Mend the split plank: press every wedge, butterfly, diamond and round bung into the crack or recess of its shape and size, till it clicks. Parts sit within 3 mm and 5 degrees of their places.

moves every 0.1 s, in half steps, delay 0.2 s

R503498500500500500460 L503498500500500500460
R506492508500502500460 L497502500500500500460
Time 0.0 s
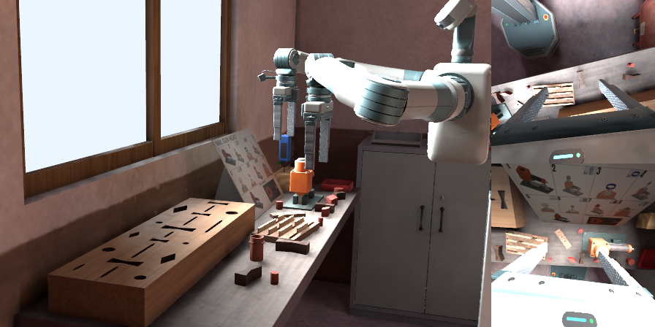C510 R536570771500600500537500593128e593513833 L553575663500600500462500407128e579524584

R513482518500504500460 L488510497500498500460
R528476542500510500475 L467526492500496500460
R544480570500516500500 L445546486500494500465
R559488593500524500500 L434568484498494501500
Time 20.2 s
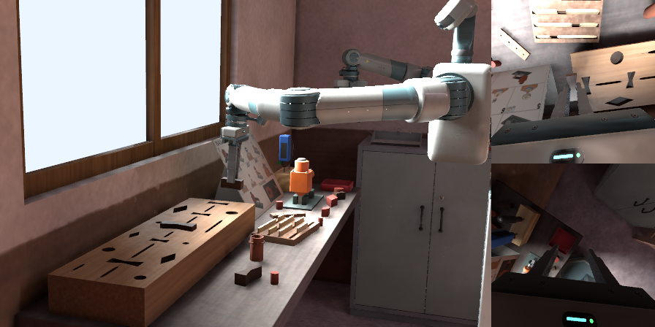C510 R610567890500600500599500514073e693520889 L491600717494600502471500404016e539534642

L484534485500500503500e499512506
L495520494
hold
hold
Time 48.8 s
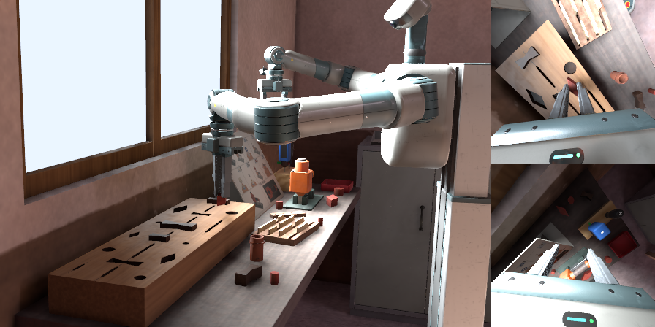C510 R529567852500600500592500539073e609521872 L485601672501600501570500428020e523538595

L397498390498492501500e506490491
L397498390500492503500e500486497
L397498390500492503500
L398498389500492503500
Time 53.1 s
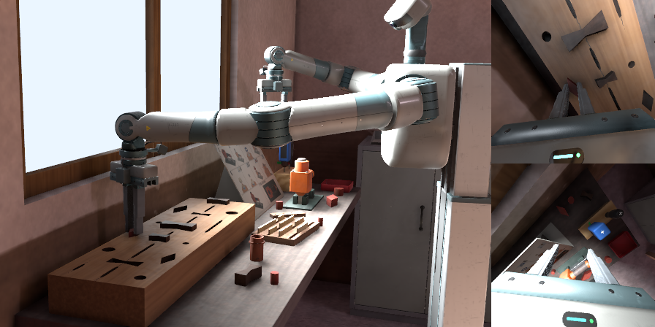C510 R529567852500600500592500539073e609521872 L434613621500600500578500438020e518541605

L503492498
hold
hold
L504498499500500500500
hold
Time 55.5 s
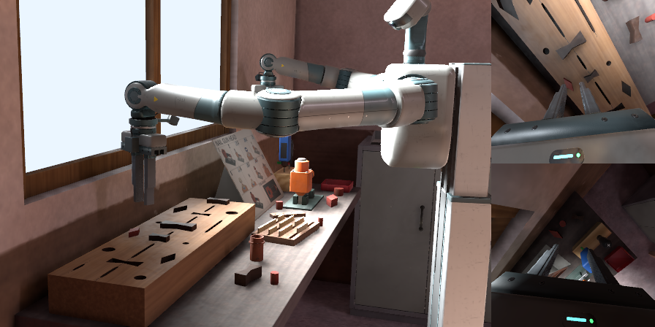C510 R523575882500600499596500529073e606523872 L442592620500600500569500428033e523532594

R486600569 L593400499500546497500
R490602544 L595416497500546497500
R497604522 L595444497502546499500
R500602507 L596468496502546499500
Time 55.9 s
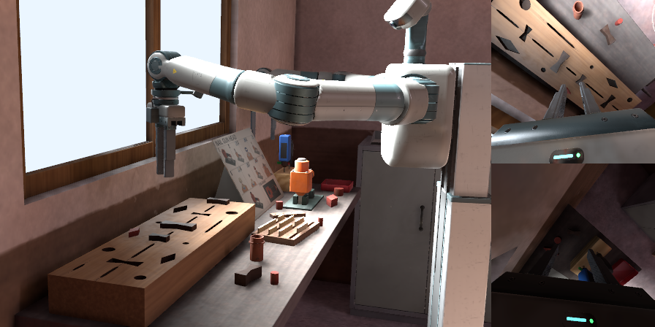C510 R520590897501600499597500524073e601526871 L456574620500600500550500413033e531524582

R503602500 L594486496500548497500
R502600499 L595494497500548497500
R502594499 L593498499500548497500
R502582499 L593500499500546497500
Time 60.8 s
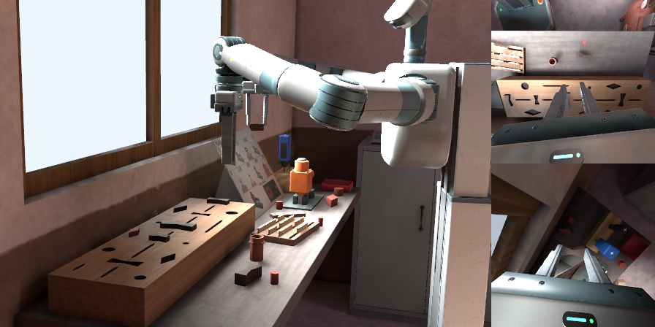C510 R512568867500600501599500513055e596520869 L493567619500600500485500401033e552524562

R475464362499510498500
R475482357498510501500
R474492356498510501500
R475498355498508501500
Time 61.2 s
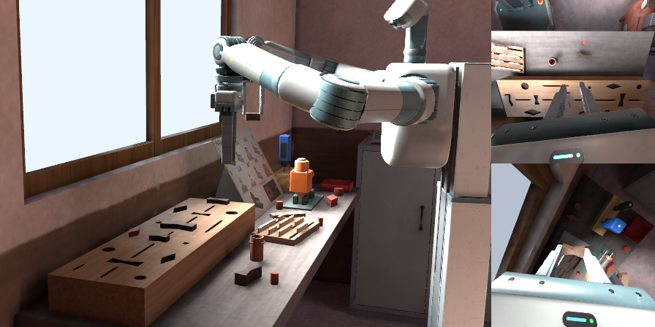C510 R508557846500600501600500509055e587514865 L493567619500600500485500401033e552524562

R475498355498508501500
R475498355497508500500
R475498355497510500500
R474498356500510500500
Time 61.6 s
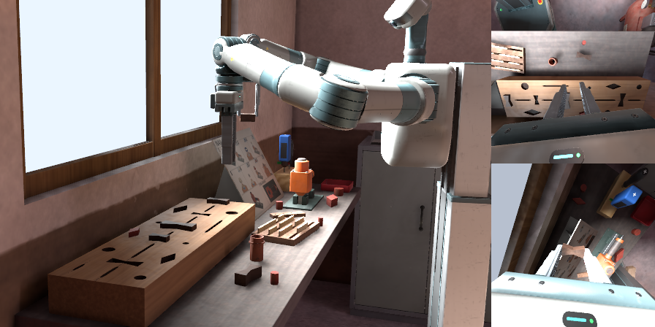C510 R503557823500600501600500504055e577513859 L493567619500600500485500401033e552524562

R472498354500510500500e418480429
R472498354500508500500
R474498356498510501500
R474498356498510501500
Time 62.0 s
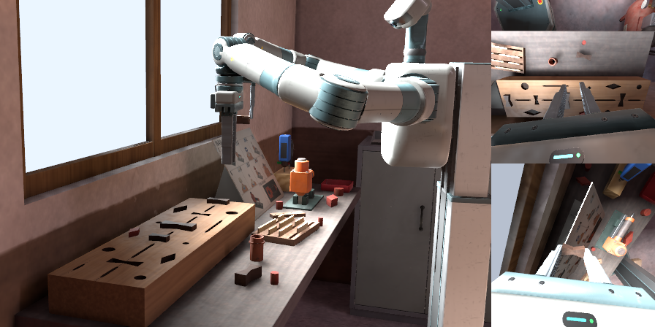C510 R498557800500600501600500498055e564511850 L493567619500600500485500401033e552524562

R475500355498510501500
R475500355498508501500
R475498355498508501500
R475498357498508501500
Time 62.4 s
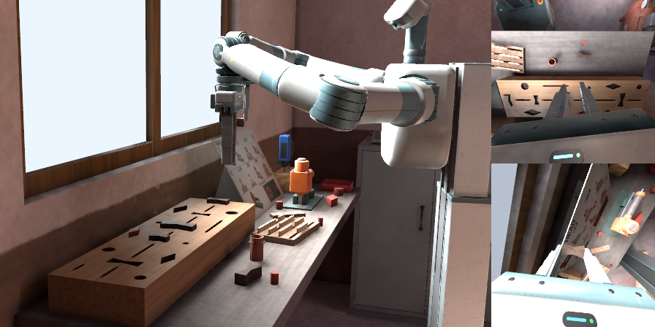C510 R493557777500600501600500493055e551508836 L493567619500600500485500401033e552524562

R475500357498510501500
R475504357498510501500
R474516360500510500500e446496379
R475532362500508500500
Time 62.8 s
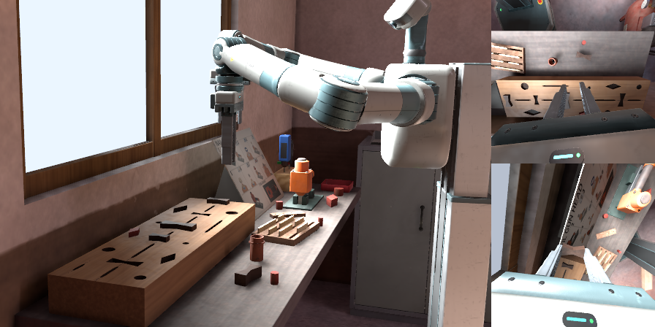C510 R488557754500600500599500488055e539506820 L493567619500600500485500401033e552524562

R476552369500508503500
R478568375500508503500
R478580379500508503500
R479586384498508501500
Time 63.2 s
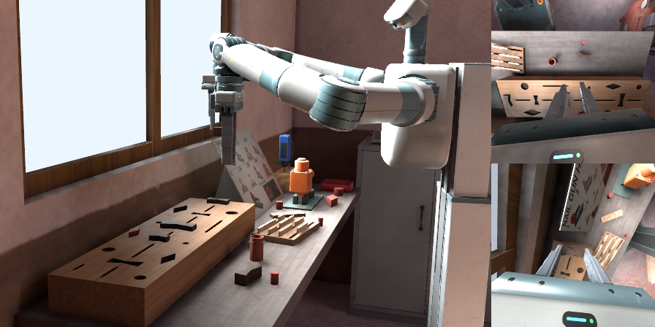C510 R483561731501600501599499483055e531506800 L493567619500600500485500401033e552524562

R479586384498508501500
R479586384498508501500
R479586384500508503500
R479588384500506503500
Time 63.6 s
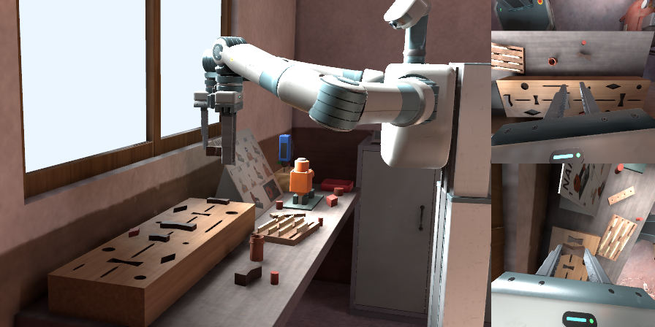C510 R479575712501600501598499478055e525513783 L493567619500600500485500401033e552524562

R479588384500506503500
R480590385500508503500
R483590399
R486588416500506503500
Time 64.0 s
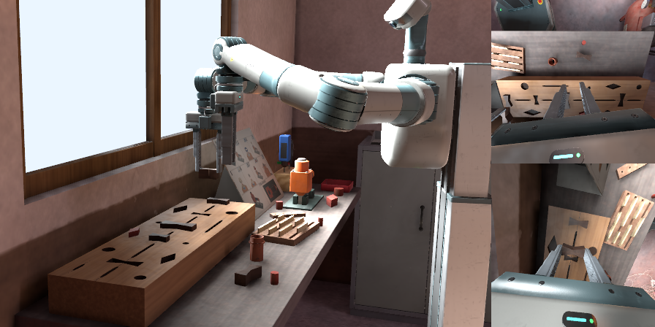C510 R475589693501600501597499474055e523522763 L493567619500600500485500401033e552524562

R490574443
R495554469
R499532488
R502516499498500501500
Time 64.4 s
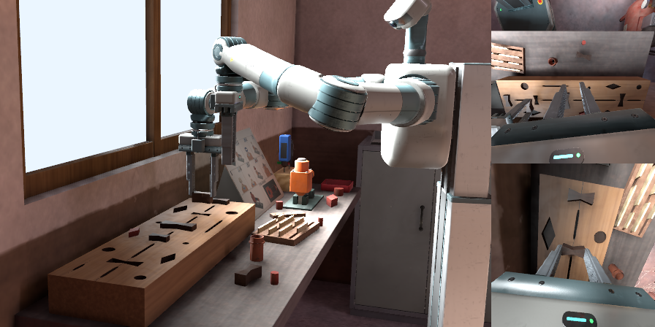C510 R472603678501600501596500471055e526530744 L493567619500600500485500401033e552524562

hold
hold
hold
hold
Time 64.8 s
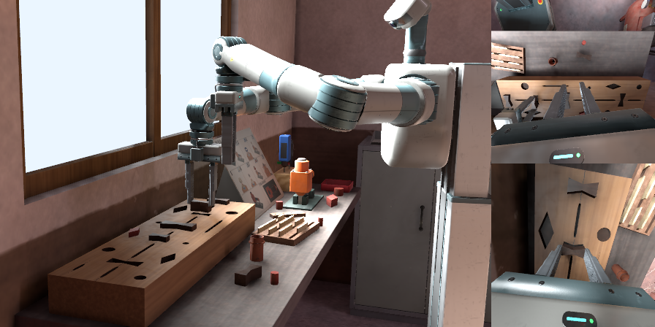C510 R472608676500600501596500471055e526533742 L493567619500600500485500401033e552524562

hold
R504496505
R505496506
hold
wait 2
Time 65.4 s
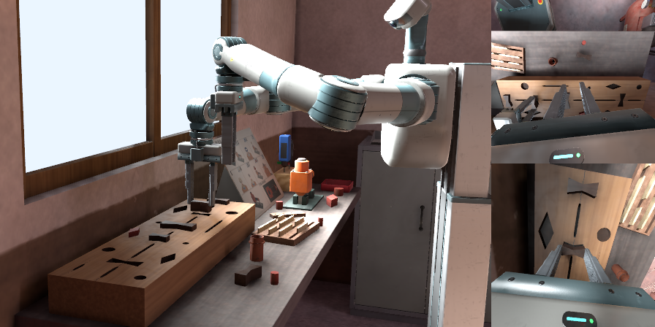C510 R472608676500600500596500471055e526533742 L493567619500600500485500401033e552524562

hold
R504502502
R503508500
R503514500
R503516500
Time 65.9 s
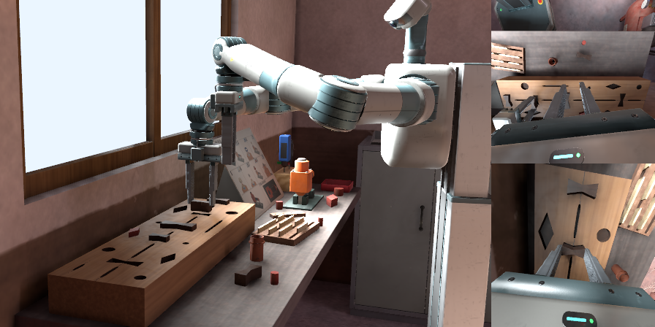C510 R472608677500600500596500471055e526533743 L493567619500600500485500401033e552524562

R504518502
R504522502
R504526502
R504530502
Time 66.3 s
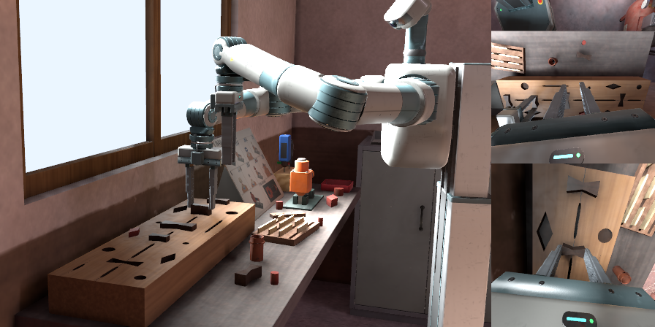C510 R472611676500600500596500471055e526535742 L493567619500600500485500401033e552524562

R504530502
R504530502
R505534504
hold
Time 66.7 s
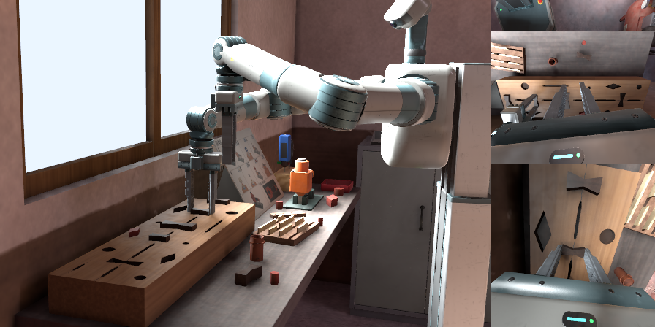C510 R472614676500600500596500471055e527537742 L493567619500600500485500401033e552524562

R505516504
R505498504
R505494504
hold
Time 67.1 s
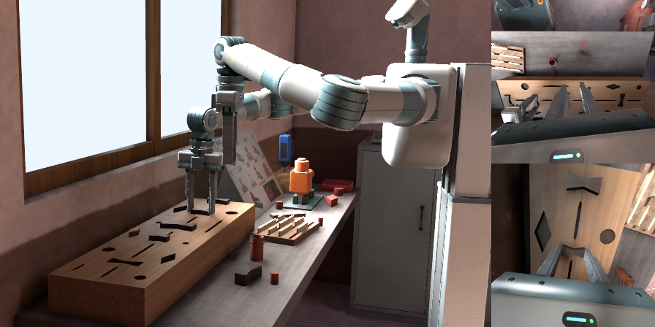C510 R472614676499600500596501471055e527537741 L494567619500600500485500401033e552524562

hold
hold
hold
hold
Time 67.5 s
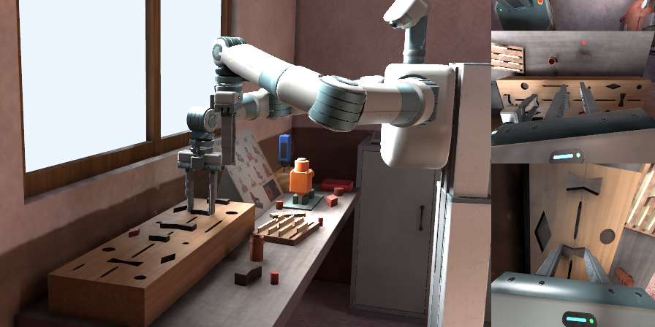C510 R472614676500600500596500471055e527537742 L493567619500600500485500401033e552524562

R504496502500500500500
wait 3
R504496502500500500510 L508498511500504500500
R504494502 L515498524500510500500
R505480504 L529498546500520500500
R505460506500500500482 L543498565500530500500
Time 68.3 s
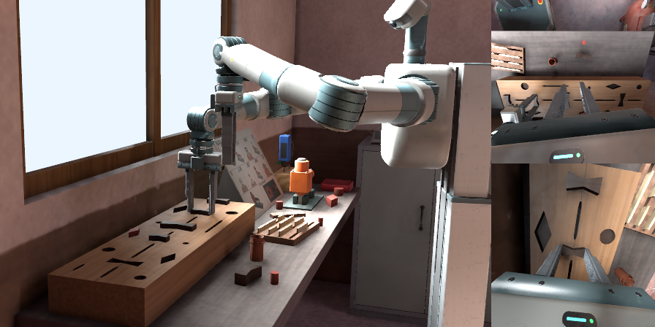C510 R472614676500600500596500471063e527537742 L493567619500600500485500401033e552524562

R507430517499496498500 L554498584500540500500
R512404531499492498500 L563498595500546500500
R521390556500486500500 L567496602500548500500e462486533
R529388583500478500500 L568498604500548500500e462472536
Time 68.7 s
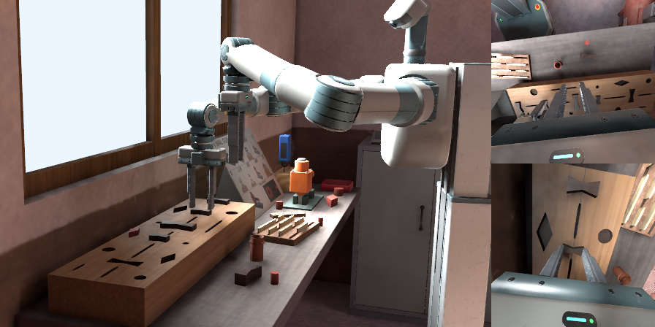C510 R472609677500600500596500471047e526534743 L499567627500600500471500404033e549524564

R535392601500474500500 L568498604500548500500
R539394610499470498500 L568498604502548499500
R540398612499470498500 L568498604500548497500
R541398614500468497500 L567498602500548497500
